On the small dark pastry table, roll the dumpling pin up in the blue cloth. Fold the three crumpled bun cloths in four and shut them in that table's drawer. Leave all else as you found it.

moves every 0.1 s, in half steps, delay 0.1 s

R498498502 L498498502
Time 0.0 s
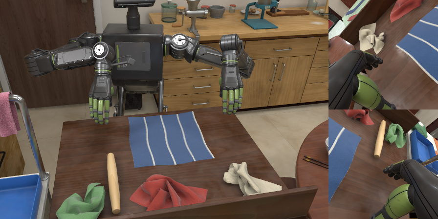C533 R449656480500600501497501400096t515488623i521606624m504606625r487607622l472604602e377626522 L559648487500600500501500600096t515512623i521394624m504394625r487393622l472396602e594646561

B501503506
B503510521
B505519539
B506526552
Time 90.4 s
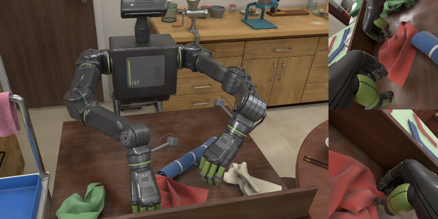C533 R493676383501600500528500404014t515530625i521557626m504561626r487559622l473561609e432634461 L538658406500600500580500559032t515477624i521430625m504429625r488429622l472427609e568628489

Rt500507500i500494500m500495500r500494500l500494500
Rm500496500r500494500l500494500
Rt500506499i500495499m500495500r500494500l500494500
Rt500508499m500495500r500495500
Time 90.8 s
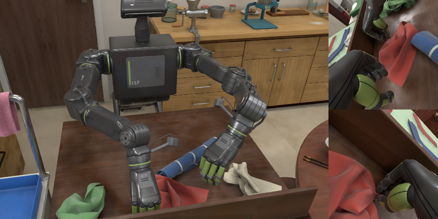C533 R493676382501600500528500404002t515536625i521551626m504554625r487552622l472553610e432634461 L538658406500600500580500559032t515477624i521430625m504429625r488429622l472427609e568628489

Rt500509499m500495500
Rt500507499i500498499m500499499
Rt501510497i499495498m500498499
Rt501514495i499492497m500496498
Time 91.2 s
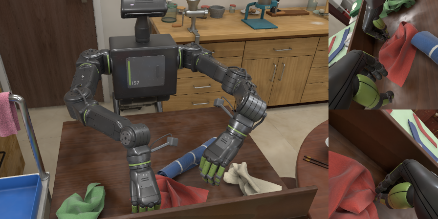C533 R493676382501600500528500404000t515538626i522551626m504551626r487547622l473549610e432634461 L538658406500600500580500559032t515477624i521430625m504429625r488429622l472427609e568628489

Rt501515495
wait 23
R498498502 L497498504500496500500
R498496502501500496500 L495498503500490500500
R495490503501500494500 L496500501500482500500e515498507
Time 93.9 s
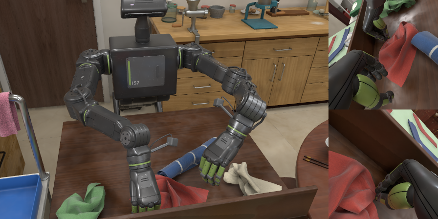C533 R492676382501600500528500404000t515539625i522550626m504550625r487547622l473549610e432634461 L537658406500600500580500560032t515477624i521430625m504429625r488429622l472427609e569628489

R495486503502500492500 L494502501500476500500
R495482503502502490500 L492502500500472500500
R495482503502502490500 L492504500500470500500
R495484503502500490500 L492506500500470500500
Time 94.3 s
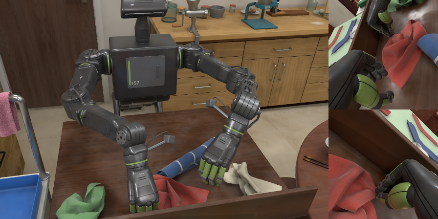C533 R492674383506600502527500404000t515540625i522550626m504549625r487547622l473549610e429633460 L536659405500600500569500573032t515477624i521430625m504429625r488429622l472427609e573628491

R493486503502500488500 L492506500500470500500
R493488503502502488500 L492506500500468500500
R493490503502502488500 L492504500498468500500
R495490505502502490500 L492504500498470500500e504490503
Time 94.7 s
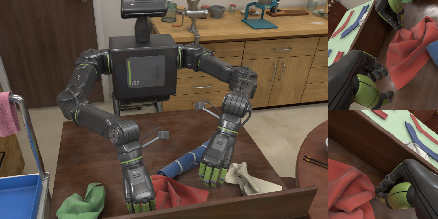C533 R491671383514599503526499404000t515540625i522550626m504549625r487547622l473549610e426634460 L535661405500600501550499587032t515477624i521430625m504429625r488429622l472427609e575628493

R493492505500502490500 L494506501500470500500
R495490503500502490500 L494506501500468500500
R493490503500502488500 L492508500500468500500
R495490505500502488500 L492508500500468500500
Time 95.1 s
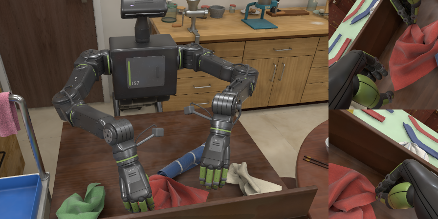C533 R491670383522598503525498403000t515540625i522550626m504549625r487547622l473549610e422635461 L534663404500600500529500596032t515477624i521430625m504429625r488429622l472427609e576627494

R493492505500502490500 L494508501500468500500
R493492503500502490500 L492508500500470500500
R495494505500502490500 L492510500500470500500
R493494505500502490500 L493510503500468500500
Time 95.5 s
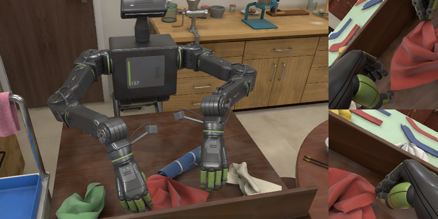C533 R490668384530595503523496403000t515540625i522550626m504549625r487547622l473549610e418636461 L532665404500600500506500600032t515477624i521430625m504429625r488429622l472427609e574626493

R493494505500502490500 L493512503500468500500
R493494503500502488500 L494512501500470500500e480494490
R495496505500502488500 L494514501500470500500
R495496505500502490500 L496510501498470500500
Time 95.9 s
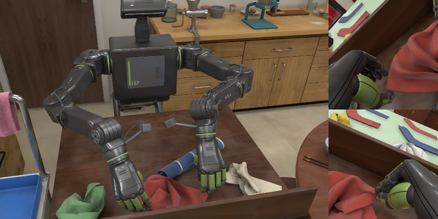C533 R489667384537593503521494402000t514541625i522549625m504549625r487547622l473549610e414638462 L531668404500600501482499598032t515477624i521430625m504429625r488429622l472427609e571625491

R495496505500500492500 L496510501500474500500
R495498503499500494500 L496508501500480500500
R497498504501500496500 L498506502500486500500
L500502502
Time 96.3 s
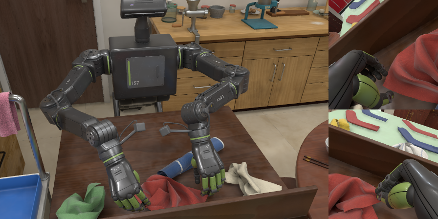C533 R488667384543590502520493402000t514542624i522549625m504550625r487547622l473549610e411640462 L530671404500600500464500593032t515477624i521430625m504429625r488429622l472427609e567625489

L500498502500498500500
hold
hold
L502498500500502500500
L503500496500504500500
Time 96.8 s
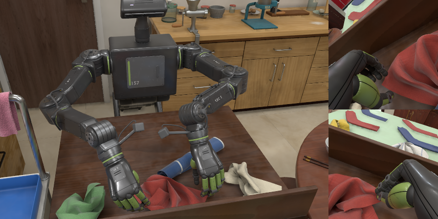C533 R488667385544590503520493402000t514542624i522549625m504550625r487547622l473549610e410640462 L530671404500600500461500592032t515477624i521430625m504429625r488429622l472427609e566625488

R502498502 L504502493500506500500
L502502492502506500500
L502502492502506500500
L502502492500506500500
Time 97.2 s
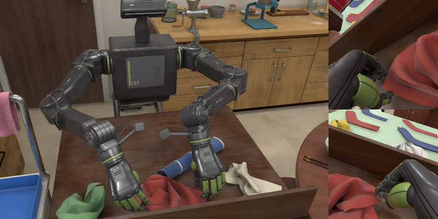C533 R488667384544590503520493402000t514542624i522549625m504550625r487547622l473549610e410640462 L530672402500600501464499593032t515477624i521430625m504429625r488429622l472427609e565626488

L503502495500506500500
L502504498500506502500
L502504500
L502506502500502500500
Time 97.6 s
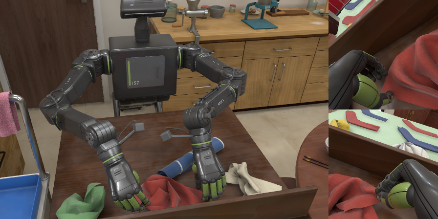C533 R488667384544590503520493402000t514542624i522549625m504550625r487547622l473549610e410640462 L530673400500600502468498595032t515477624i521430625m504429625r488429622l472427609e565627488

L502506502
L500508502
L500508502
hold
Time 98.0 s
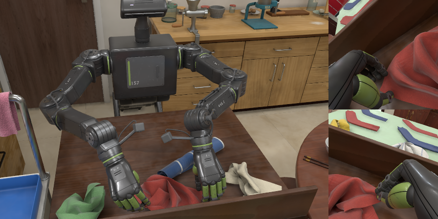C533 R488667385544590503520493402000t514542624i522549625m504550625r487547622l473549610e410640462 L531675400500600502469498595032t515477624i521430625m504429625r488429622l472427609e565628488

L502498502
hold
L500498502i500499500
hold
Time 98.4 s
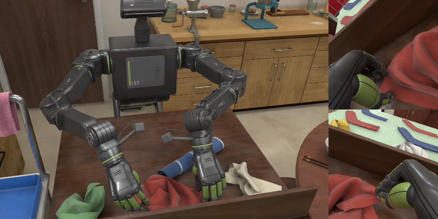C533 R488667384544590503520493402000t514542624i522549625m504550625r487547622l473549610e411640462 L531675400500600502469498595032t515477624i521430625m504429625r488429622l472427609e565628488

hold
Li501499501
hold
L501500504
hold
L500502502
L500504502
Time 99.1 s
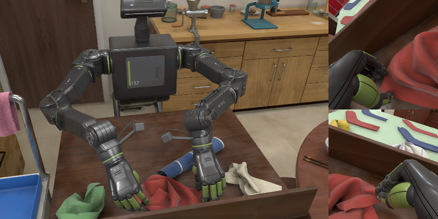C533 R488667385544590503520493402000t514542624i522549625m504550625r487547622l473549610e410640462 L531675400500600501469499595032t515477624i522429626m504429625r488429622l472427609e566628488

hold
Li500499499
hold
Li499500500
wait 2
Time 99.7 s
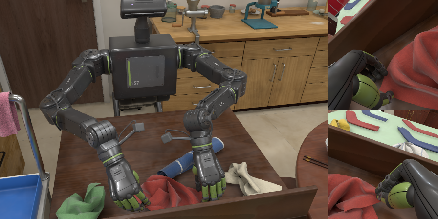C533 R488667385544590503520493402000t514542624i522549625m504550625r487547622l473549610e411640462 L530675400500600501469499595033t515477624i521429625m504429625r488429622l472427609e565628488

L502502502t500495500i500504500m500505500r500506500l500505500
Li500505500
Li500505500m500505500r500506500l500505500
Lt500496500i500505500m500505500r500506500l500506500
Lt500496500i500505500m500505500r500506500l500506500
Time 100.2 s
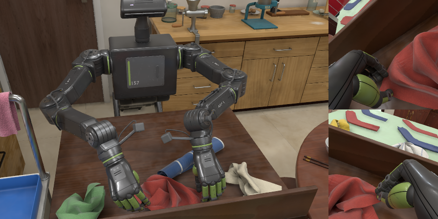C533 R488667385544590503520493402000t514542624i522549625m504550625r487547622l473549610e411640462 L531675400500600501469499595024t515472624i521433625m504434625r488435622l472432609e565628488

L499504504t500496500i500505500m500505500r500506500l500506500
Lt500496500i500505500m500505500r500506499l500506500
Lt500496500i500505500m500505500r500506499l500506500
Lt500496500i500506500m500505500r500506500l501506500
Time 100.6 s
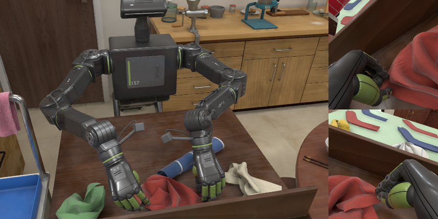C533 R488667385544590503520493402000t514542624i522549625m504550625r487547622l473549610e411640462 L530675400500600501469499595014t515468624i521439626m504440625r488442622l472440610e565628488

Lt500495500i500506500m500505500l501506500
Lt500495500i500506500m500505500r500505500l500506500
Lt500495500i500506500m500505500r500505500l500506500
Lt500495500i500506499m500505500
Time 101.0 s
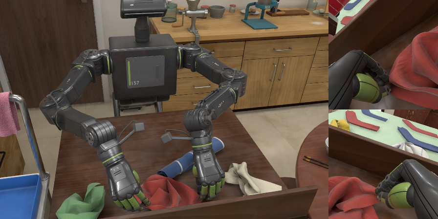C533 R488667385544590503520493402000t514542624i522549625m504550625r487547622l473549610e411640462 L530675400500600501469499595002t515463625i521445626m504446625r488449622l472448610e565628488

Lt500494500i500507498m500506500
L502502502t500494500
L502502502t500493499
L502504502t500495498i500503499
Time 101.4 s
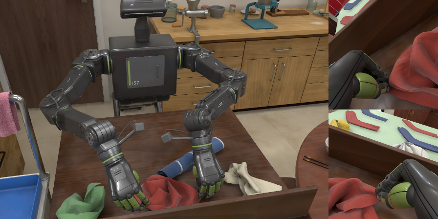C533 R488667385544590503520493402000t514542624i522549625m504550625r487547622l473549610e411640462 L530675400500600501469499595000t515459625i521449626m504453626r488453622l472452610e565628488

Lt501491496i499505498m500502498
Lt501487495i499507497m501503498
L502502502
hold
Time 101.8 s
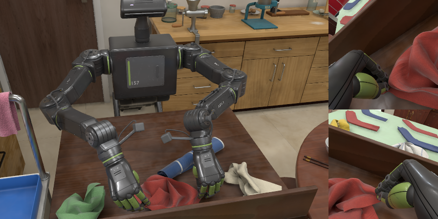C533 R488667385544590503520493402000t514542624i522549625m504550625r487547622l473549610e411640462 L530675400500600502469498595000t514457624i521450625m504454625r488453622l472452610e565628488

L502502502
hold
L502504502
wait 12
L502502502
hold
L502504502
hold
hold
hold
hold
hold
L502496502
L504494501500500502500
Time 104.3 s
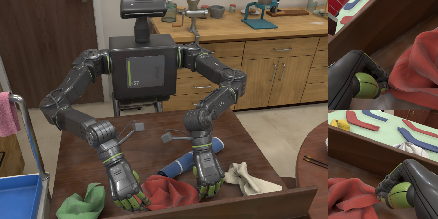C533 R488667385544590503520493402000t514542624i522549625m504550625r487547622l473549610e411640462 L530675400500600501469499595000t514457624i521449625m505454625r488453622l472452610e565628488

L504488499497500504500
L506480499497498504500
L504474499497498504500
L504474499497500504500
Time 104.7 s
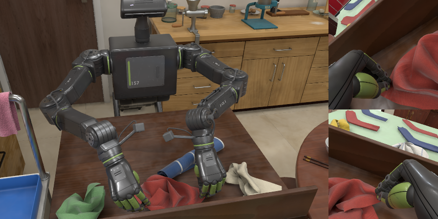C533 R488667384544590503520493402000t514542624i522549625m504550625r487547622l473549610e410640462 L531673400498600500469499595000t515456624i521449626m505453625r488453622l472452610e566628488

L504480501497500504500t501497499i499503499m500497499r500497500l500496500
L504488501
L502494502500500502500t501495499i499504499m500499500r500497500
L500496502t500497499i500504499m499500500
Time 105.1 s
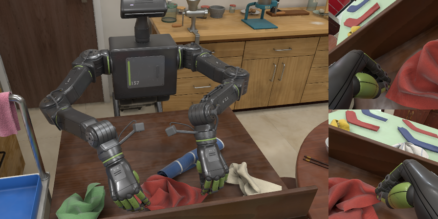C533 R488667385544590503520493402000t514542624i522549625m504550625r487547622l473549610e410640462 L532669399496600499468500595000t515457624i521448626m505451625r488451622l472449610e567627489

hold
Lt500499499i500503499m500499500
hold
hold
Lt500497499
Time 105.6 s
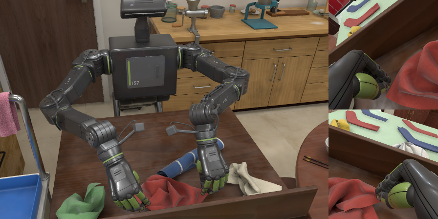C533 R488667385544590503520493402000t514542624i522549625m504550625r487547622l473549610e410640462 L532669399495600499469499595000t515457624i522448626m504451625r488449622l472448610e567627489

Li500503499m500501500
hold
hold
Lm500499500
hold
Lm500500499
Lm500501500
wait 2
Lt500498499i499502499
hold
Li500502499
Lt500497499
hold
Lt500499499i499500500m500498500r500498500l500497500
L501498504500502500500t500509500i501491501m500488501r500491500l498491501
L501498506t500520501i501479502m500483501r500479501l499485500
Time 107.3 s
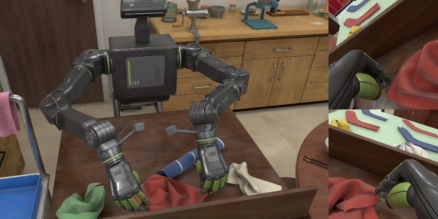C533 R488667384544590503520493402000t514542624i522549625m504550625r487547622l473549610e410640462 L532669399495600499469499595000t515457624i522448626m504451625r488449622l472447610e567627489

L502498509498504498500t500522501i500480500m500483500r500483500l499482500
L502498509498506498500m500487500r500491499l501486499
L502498509500508498500m500492499r500494499l501491499
L500500508500508498500i499499499m500495500r500496500
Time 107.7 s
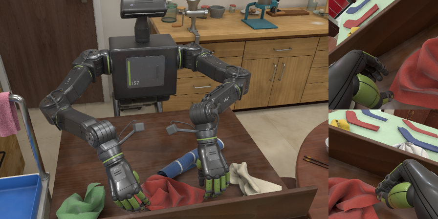C533 R488667385544590503520493402000t514542624i522549625m504550625r487547622l473549610e410640462 L532669400496600499471500596034t514478625i522427626m504431625r488430622l471428610e569627490

L500500508500508498500m500498500l501499500
L500500508500506498500t501500500
L500502508500506498500
L501506506501506496500
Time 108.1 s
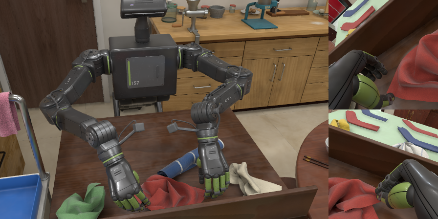C533 R488667384544590503520493402000t514542624i522549625m504550625r487547622l473549610e410640462 L532669402498600499477500597039t515481624i521427625m504427625r488426622l472424609e571627490

L501510506t500499500
L499512506500502498500
L501512504500502498500
L502508502
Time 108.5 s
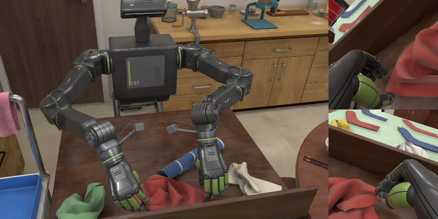C533 R488667384544590503520493402000t514542624i522549625m504550625r487547622l473549610e410640462 L533672403500600500480500598038t515480624i521427625m504427625r488426622l472425609e571628491

hold
hold
L500496502
hold
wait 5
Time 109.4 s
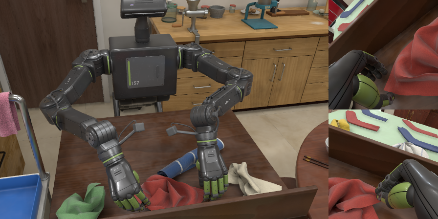C533 R488667385544590503520493402000t514542624i522549625m504550625r487547622l473549610e410640462 L533673403500600500480500598038t515480624i521427625m504427625r488426622l472425609e571629491

L500502502
L500504502
L500506502
L500506502
L499506504
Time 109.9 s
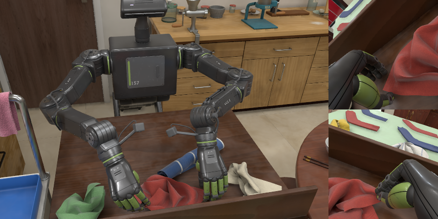C533 R488667384544590503520493402000t514542624i522549625m504550625r487547622l473549610e410640462 L533674403500600500480500598038t515480624i521427625m504427625r488426622l472425609e571629491

L499504504
hold
hold
Lt500501500
L500502502
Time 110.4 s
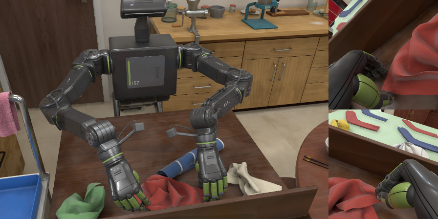C533 R488667385544590503520493402000t514542624i522549625m504550625r487547622l473549610e410640462 L532675403500600500480500598038t515479624i521427625m504427625r488426622l472425609e571630491

hold
L500504502
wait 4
Lt500496500i500505500m500505500r500505500l500504500
hold
Lt500495500i500505500m500505500r500505500l500504500
Lt500495500i500505500m500505500r500505500l500505500
L502502500t500495500i500505500m500505500r500505500l500505500
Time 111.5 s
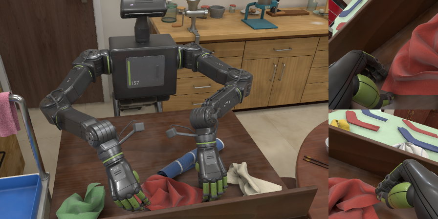C533 R488667385544590503520493402000t514542624i522549625m504550625r487547622l473549610e411640462 L532675403500600500480500598032t515479624i521431625m504432625r488431622l472428609e571630491

Lt500499500i500505500m500505500r500505500l500505500
Li500506500m500505500r500505500l500506500
Li500506500m500505500r500505500l500506500
Li500506500m500505500r500505500l500506500
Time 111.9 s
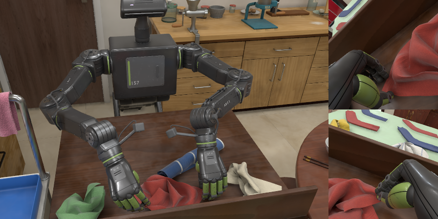C533 R488667385544590503520493402000t514542624i522549625m504550625r487547622l473549610e411640462 L532675403500600500480500598025t515477625i521437626m504438625r488437622l472435609e571630491

Li500507500m500505500r500505500l500506500
L499504504i500507500m500505500r500506500l500506500
Li500508499m500506500r500506500l501506500
Li500509499m500506500r500506500l501506500
